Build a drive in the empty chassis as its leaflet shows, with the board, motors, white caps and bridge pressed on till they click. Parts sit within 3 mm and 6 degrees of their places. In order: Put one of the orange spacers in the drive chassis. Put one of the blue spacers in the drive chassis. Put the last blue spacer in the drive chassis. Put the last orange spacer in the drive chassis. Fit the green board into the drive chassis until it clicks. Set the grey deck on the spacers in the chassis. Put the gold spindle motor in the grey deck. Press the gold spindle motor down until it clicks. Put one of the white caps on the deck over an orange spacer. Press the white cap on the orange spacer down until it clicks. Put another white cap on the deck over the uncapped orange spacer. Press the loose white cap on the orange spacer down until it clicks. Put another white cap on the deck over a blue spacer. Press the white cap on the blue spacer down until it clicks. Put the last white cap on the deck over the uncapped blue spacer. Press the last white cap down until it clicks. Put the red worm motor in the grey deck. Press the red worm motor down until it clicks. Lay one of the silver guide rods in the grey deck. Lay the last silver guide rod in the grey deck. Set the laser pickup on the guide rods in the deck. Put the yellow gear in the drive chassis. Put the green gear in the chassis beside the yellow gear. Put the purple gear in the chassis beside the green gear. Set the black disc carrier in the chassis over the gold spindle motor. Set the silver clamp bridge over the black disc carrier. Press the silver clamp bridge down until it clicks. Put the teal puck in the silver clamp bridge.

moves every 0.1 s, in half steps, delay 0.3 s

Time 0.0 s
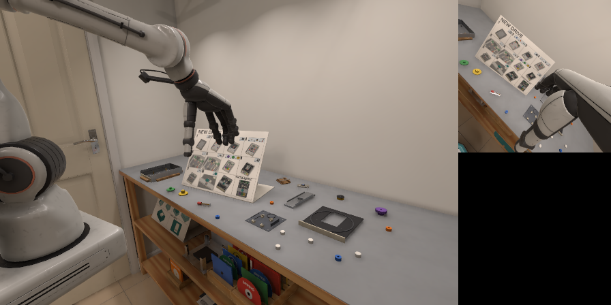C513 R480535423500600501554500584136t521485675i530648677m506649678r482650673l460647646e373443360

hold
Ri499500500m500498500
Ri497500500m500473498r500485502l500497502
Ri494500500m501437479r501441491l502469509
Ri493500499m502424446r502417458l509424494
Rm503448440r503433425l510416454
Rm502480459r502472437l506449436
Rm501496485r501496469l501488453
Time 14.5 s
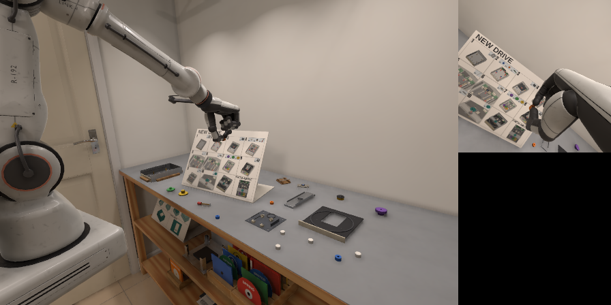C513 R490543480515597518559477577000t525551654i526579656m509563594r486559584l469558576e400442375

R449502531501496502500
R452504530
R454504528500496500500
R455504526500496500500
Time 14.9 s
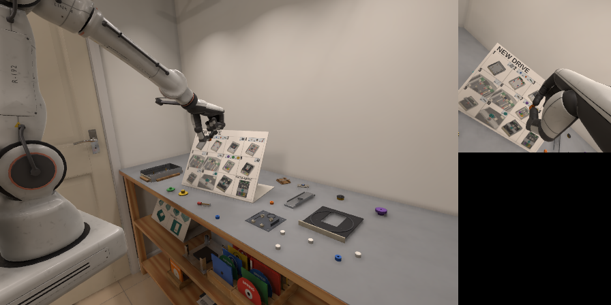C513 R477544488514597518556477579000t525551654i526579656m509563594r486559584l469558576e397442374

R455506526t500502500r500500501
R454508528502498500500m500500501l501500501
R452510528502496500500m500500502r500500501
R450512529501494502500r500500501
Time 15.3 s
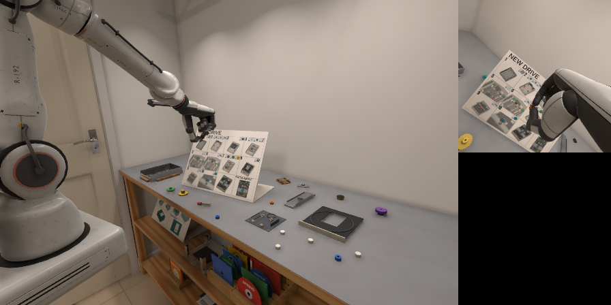C513 R467545494513597518554477581000t525551654i526579656m509563594r486559584l469558576e397442375

R445514532
R435516538500496500500
R426520544500494500500
R416526552500494500500
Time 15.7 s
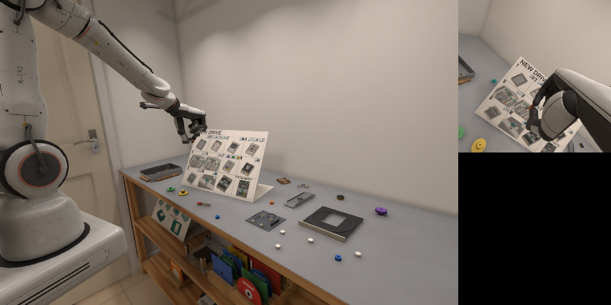C513 R457547501513597519552477582000t525551655i526579656m509562596r486559585l470558577e397442377

R409534556502494500500
R408540558502492500500t500503499
R409546556501492502500t500504498i500497499m500500499r500500499
R411552553501494502500l500500499
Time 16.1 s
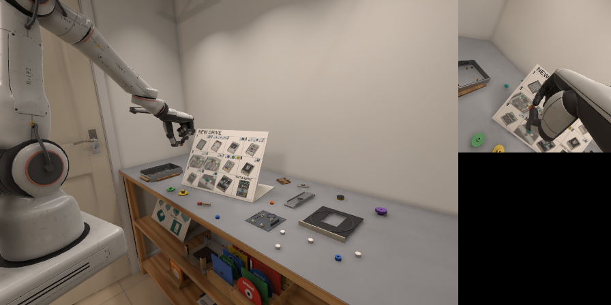C513 R441552510512597519549477584000t525551655i526579656m509562596r486559585l470558577e396443383

R416560552502494500500
R425572546502494500500m500500499r500501499
R435584540501494502500
R455580526501496502500
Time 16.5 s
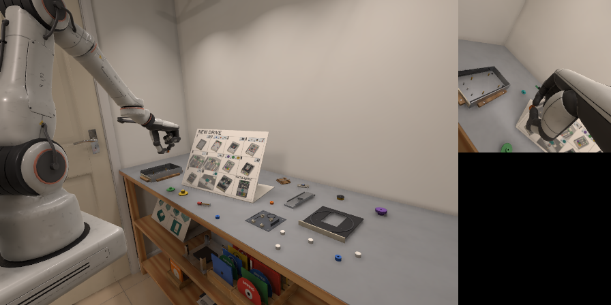C513 R421562523511597520545477586000t524551655i526579657m509562595r486559585l470558577e395446396

R474570514502498500500
R488554505502498500500
R496540501
R500518498
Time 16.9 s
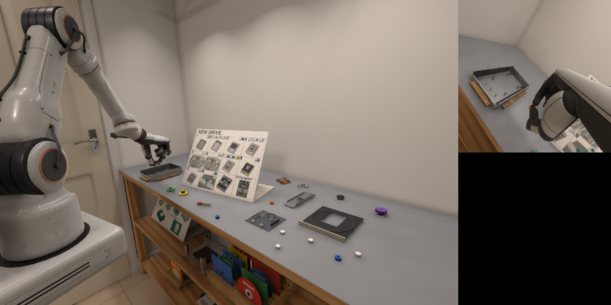C513 R407579532511597520542478588000t524551655i526579657m509562594r486560584l469558576e391454412

Rt500502499
Rm500500501r500499501l501500501
Rm500500502
hold
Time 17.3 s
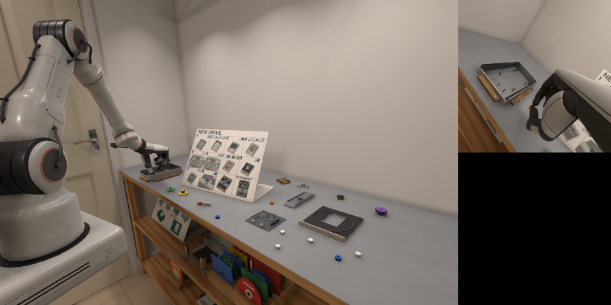C513 R405588533510597520541477588000t524551655i526579657m509562594r486560584l469558576e391458418

hold
R503498497
R505498495
hold
hold
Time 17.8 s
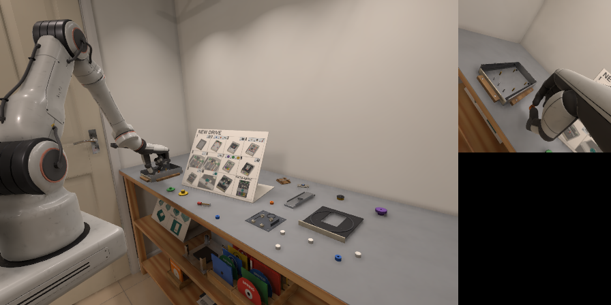C513 R405588533510597520541477588000t524551655i526579657m509562596r486559585l470558577e391458418

hold
B502502500
B509507500
B520516500
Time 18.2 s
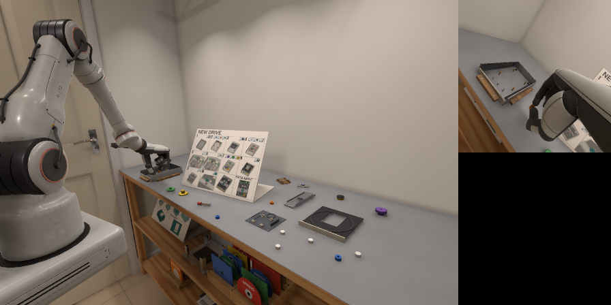C513 R406588533510597520541477588000t524551655i526579657m509562596r486559585l470558577e391458418

B530524500
B538531499
B544535499
B547538499
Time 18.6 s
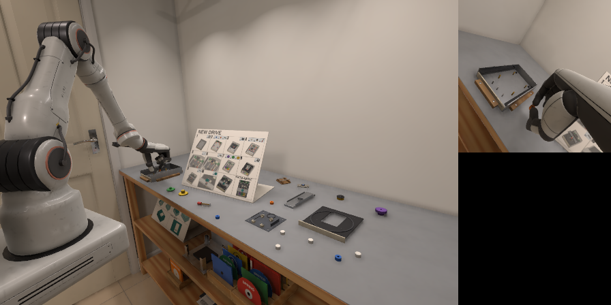C513 R405588539510597521541477588000t524551655i526579657m509562596r486559585l470558577e390458423

B547538500
B545535500
B540531499
B531525499
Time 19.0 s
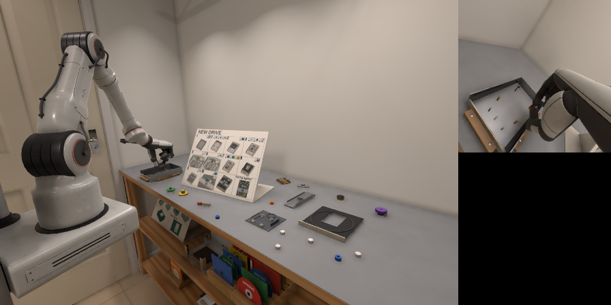C513 R403588564510597520541477588000t524551655i526579657m509562596r486559585l470558577e388458446

B522518500
B512509500
hold
hold
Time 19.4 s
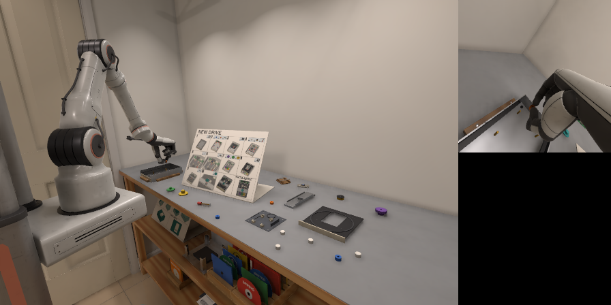C513 R401589585510597520542478588000t524551655i526579657m509562596r486559585l470558577e386458468

R500498498502500500500
hold
hold
hold
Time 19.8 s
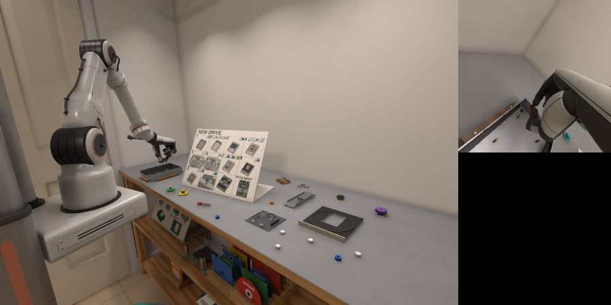C513 R401588586510597520542477588000t524551655i526579657m509562596r486559585l470558577e386457472

hold
R497506497
R495516497
R492530498
R490536498
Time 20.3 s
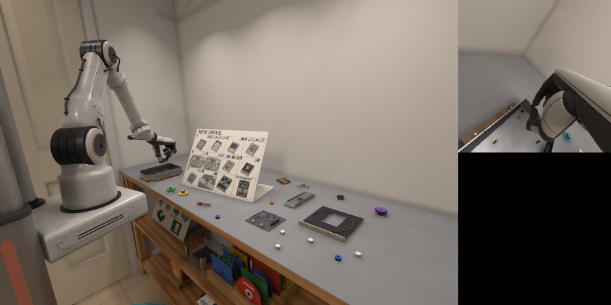C513 R401589587510597521542477588000t524551655i526579657m509562596r486559585l470558577e386458472

R493532496
R499518498
R500506498
R500500498
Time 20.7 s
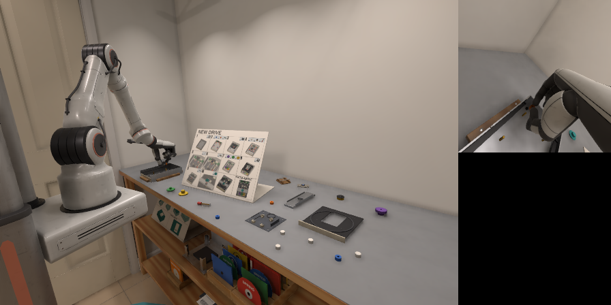C513 R400595587510597520542477588000t524551655i526579657m509562596r486559585l470558577e385461476

hold
hold
R500498498497500505500
R503500497493500511500
R505502497495500511500
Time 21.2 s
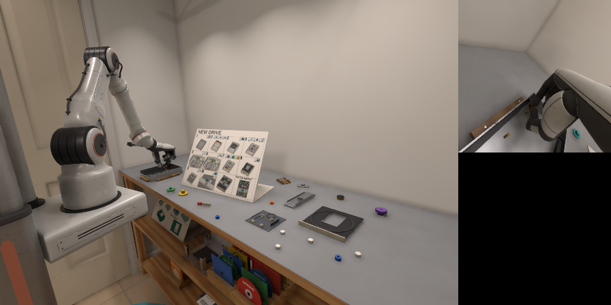C513 R399597587510597521542477588000t524551655i526579657m509562596r486559585l470558577e385462478

R502502499
R500504498500500502500
R499504498
R501504496
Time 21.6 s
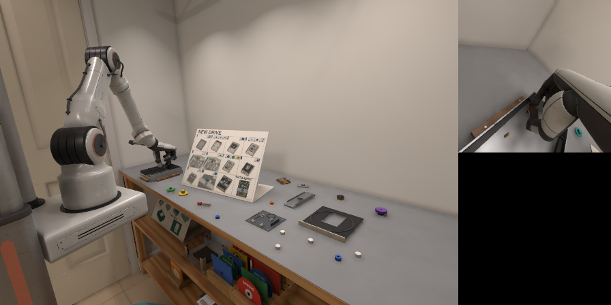C513 R399598586505598518543482589000t524551655i526579657m509562596r486559585l470558577e387462477

R500504498
R500504498
hold
hold
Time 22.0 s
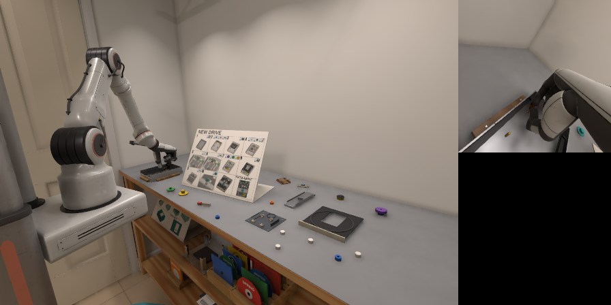C513 R399599586504598517543483589000t524551655i526579657m509562596r486559585l470558577e387462478

R501498496
hold
hold
Rt500501499i500499499
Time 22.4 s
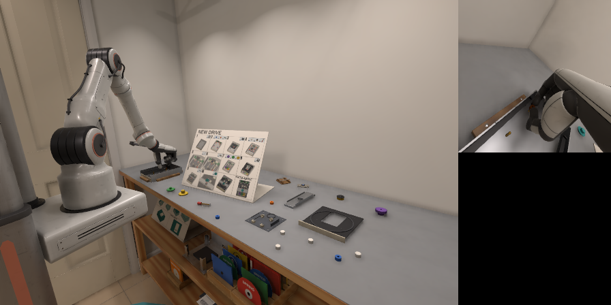C513 R399600587504598517543483589000t524551655i526579657m509562596r486559585l470558577e387463479

Rt500499500i500501500
hold
Rt500498500i500502500
Rt500497500i499506500m500500503r500500503l500499502
Rt500498500i499505500r499501504l500498505
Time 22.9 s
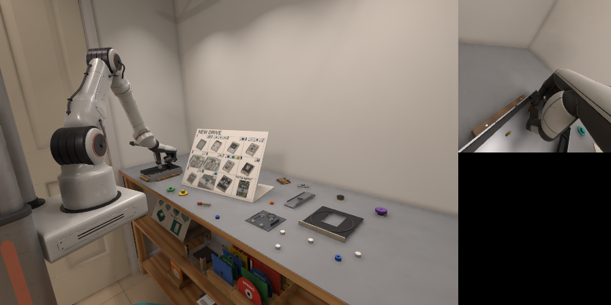C513 R399600586504598517543483589000t524551654i526579657m509562596r486559585l470558577e387463479

Rm500500503r499501504l500499505
Rm500500503r500500503
Ri499503500m500500503
Rm499500503r500499501
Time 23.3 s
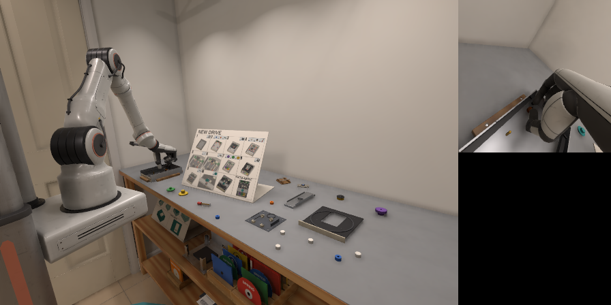C513 R399600586504598517543483589004t524548655i526583656m509562599r486559588l469556580e387463479

Rr500499501
Rm500500502r500499501
Ri499502501m500500501r500499501
R502498499
R502494499i499502502
R502490499t500498500i499505501m500500501r500500501l501499501
R502486499i499503500m500500502
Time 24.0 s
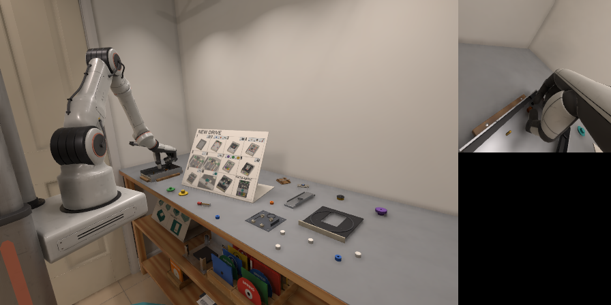C513 R399600586504598518543482589004t524548655i525585656m509562603r486558592l469556583e387463479

R500480498i500500499r500500501l501500501
R501474496r500500501l500500501
R504460491
R512434482
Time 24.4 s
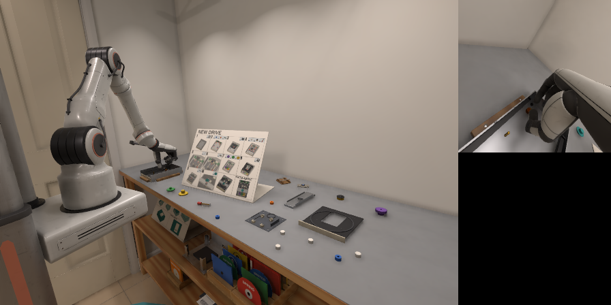C513 R400599587504598517543483589008t524546655i525589657m509562604r486557593l470555584e387462478

R524412469500502500500
R537408449498502500500
R551416432
R558428421498502501500
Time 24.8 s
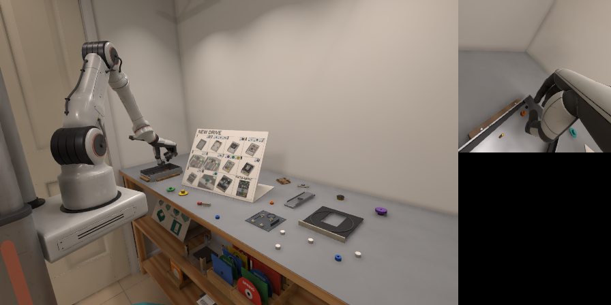C513 R401590585504598518543482589008t524546655i525588657m509562605r486557594l469555584e387457471

R563438414498504501500
R566448411
R565458415496502499500
R557468423496504499500
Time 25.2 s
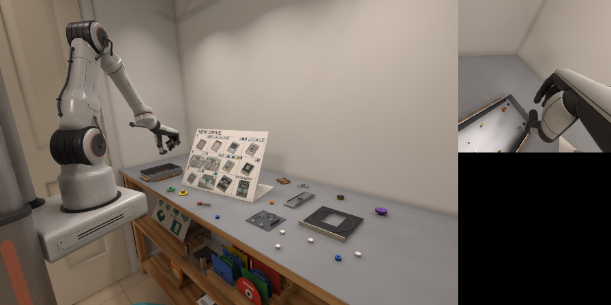C513 R410572572504598517544483588008t524546655i525588657m509562605r486557594l469555585e390447452

R548478435
R540484446
R533488456
R528492461496502499500
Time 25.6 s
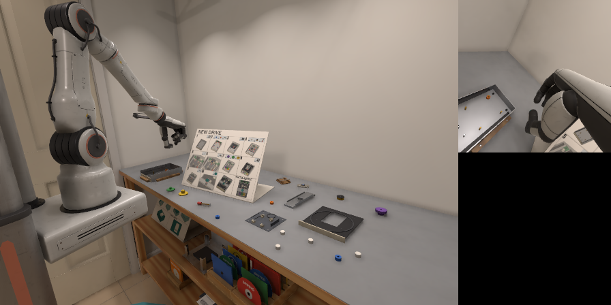C513 R424561555504599517546483587008t524546655i525588657m509562605r486557594l469555585e389442433

R524492467
R521492470498502501500
R521490474
R521492474
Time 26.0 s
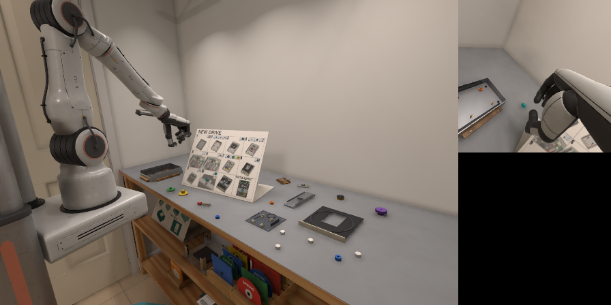C513 R431558545505599516547484587008t524546655i525588657m509562605r486557594l469555585e388441425

R521492474498500500500
R521492472
R521492470
R524492469500502500500
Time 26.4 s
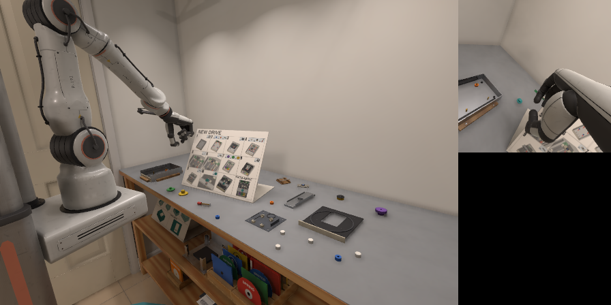C513 R435557539504599515548485586008t524546655i525588657m509562605r486557594l469555585e386441421

R527492465
R530492462
R535490455498500500500
R539490448498502500500
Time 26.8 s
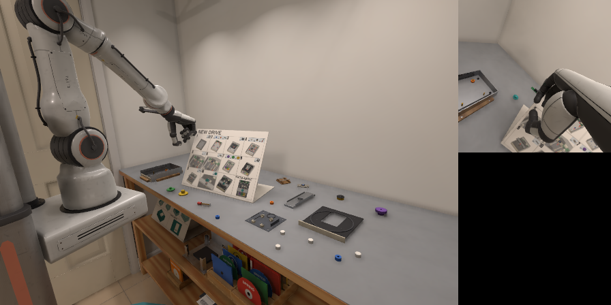C513 R440555534504599515549485586008t524546655i525588657m509562605r486557594l469555585e384441417

R545492439498502500500
R554492428496502499500
R563490418496502499500
R569492407496504501500
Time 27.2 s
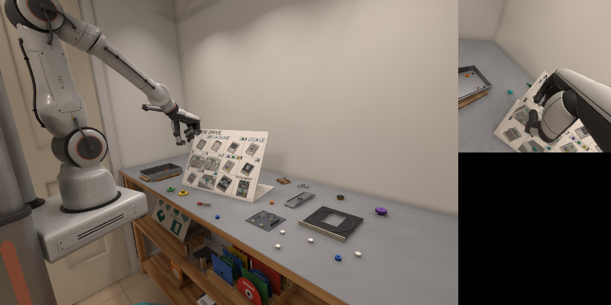C513 R446553525504599515550485586008t524546655i525588657m509562605r486557594l469555585e380442413

R575494401
R575496401496504499500
R573498400496504499500
R573500400494504501500
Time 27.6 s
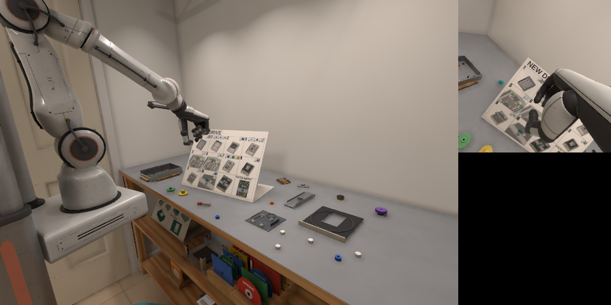C513 R457551510504599514551486585008t524546655i525588657m509562605r486557594l469555585e375442411

R574502403
R572504402494504501500
R573506400
R573506400496504501500
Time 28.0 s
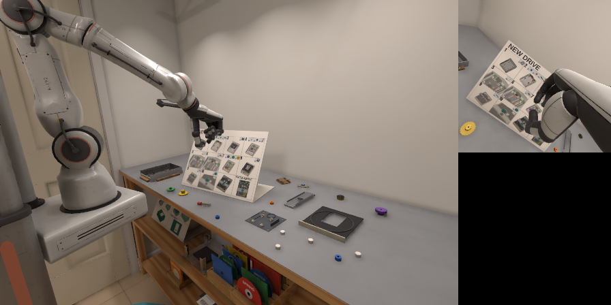C513 R475549487505599514553486583008t524546655i525588657m509562605r486557594l469555585e374442416

R573510400496504501500
R572512402
R572514402494502501500
R572514402494504501500
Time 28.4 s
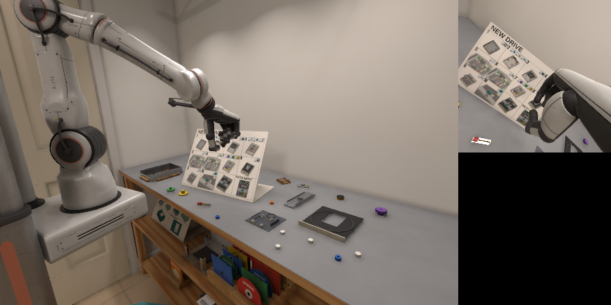C513 R491550466505599512555487582008t524546655i525588657m509562605r486557594l469555585e385441420

R570516404
R568520405496504499500
R570522405496504499500
R570524404496504499500
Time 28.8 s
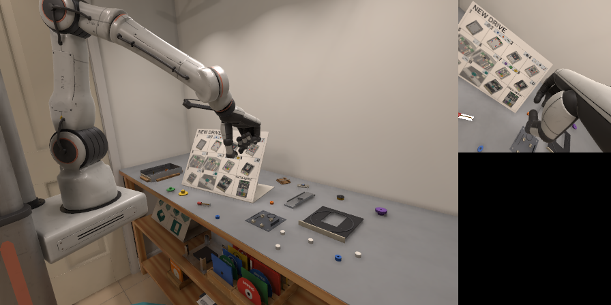C513 R507552446504599511557489581008t524546655i525588657m509562605r486557594l469555585e401442419

R570526405496504499500
R567530407496504499500
R569534407496504499500
R567538409496504499500
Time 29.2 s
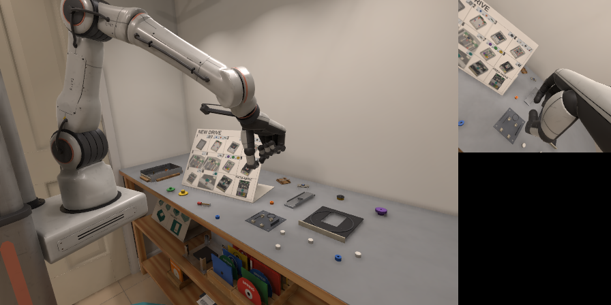C513 R523557425505599509559490580008t524546655i525588657m509562605r486557594l469555585e417447412

R566544413496504499500
R563548414498504500500
R563556416496504499500
R560562420
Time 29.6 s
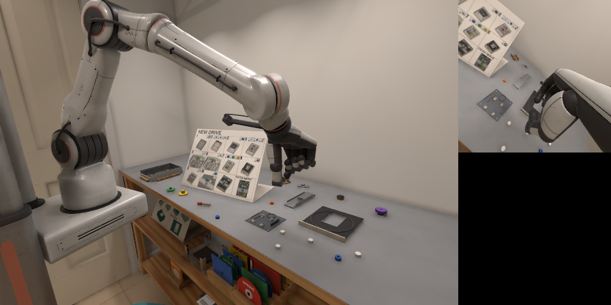C513 R538564405504600508561491579008t524546655i525588657m509562605r486557594l469555585e433457402

R556574427497504497500
R548584435
R537588449
R524580469
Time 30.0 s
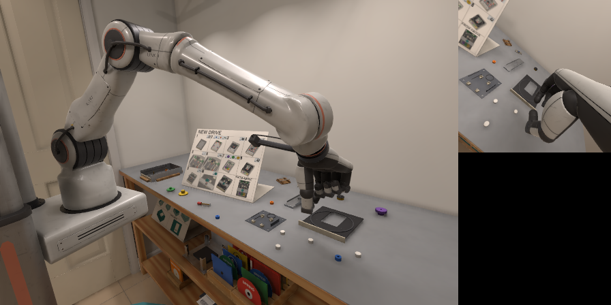C513 R552576386503600507563492578008t524546655i525588657m509562605r486557594l469555585e448473392

R514566485497502497500
R507550496
R502530500
R500510502
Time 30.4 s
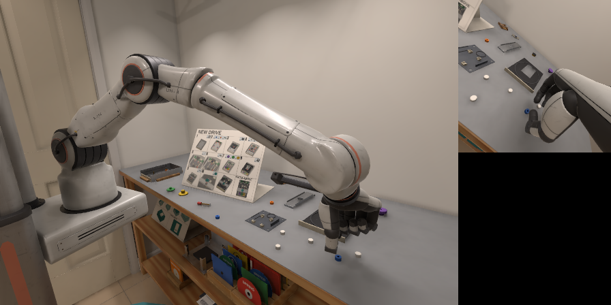C513 R561594375503600507563492577008t524546655i525588657m509562605r486557594l469555585e457491384

hold
hold
R500498502500500500500
hold
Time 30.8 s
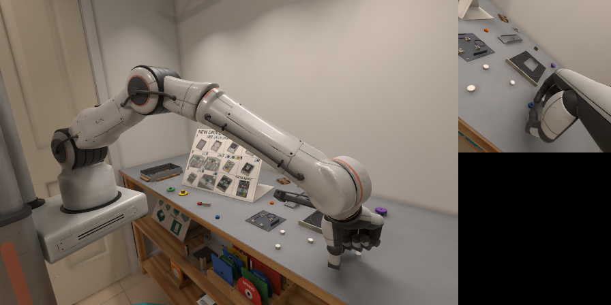C513 R562601374504600506564493576008t524546655i525588657m509562605r486557594l469555585e459495383

R503500507
R508502518
R509506521
R504510511
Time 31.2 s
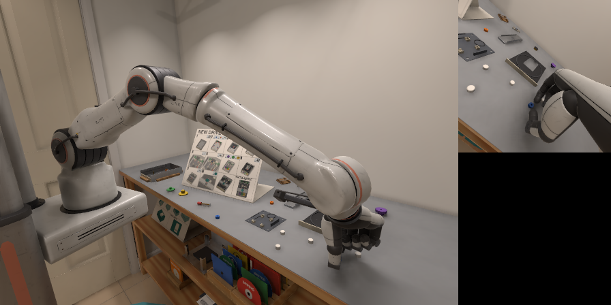C513 R562601374504600506564493576008t524546655i525588657m509562605r486557594l469555585e459495383

R500510502
R498508500
R498504501
R498502501
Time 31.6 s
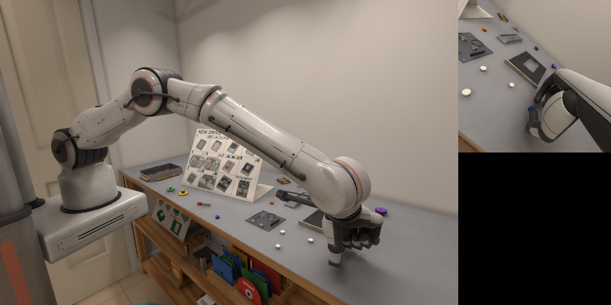C513 R564602377504600506564493577008t524546655i525588657m509562605r486557594l469555585e460496384

hold
hold
Rt500505500i500495500
hold
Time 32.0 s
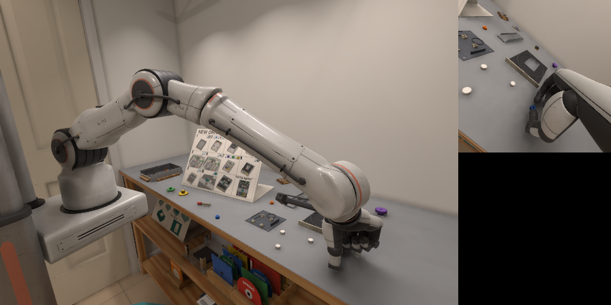C513 R564604376504600506564493576008t524546655i525588657m509562605r486557594l469555585e460497384

Ri501495500
Rt500503500i501495500
Ri501495500
Rt500503500i500495500
Rt501500499i500498499
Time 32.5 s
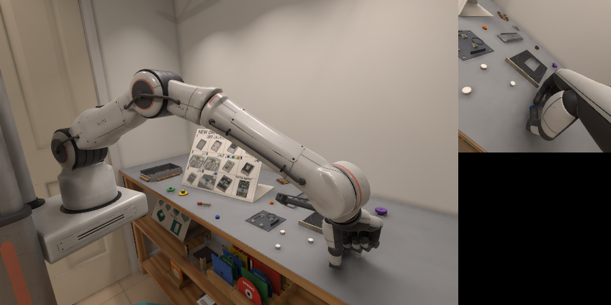C513 R564604376504600506564493576001t524550655i525584657m509562605r486557594l469555585e460497384

Rt500501498i500498498m500500496r500500496l501501497
Rl501501496
Rt500504499i500497499m500500495r500500496
Rm500500495r500500496l500501497
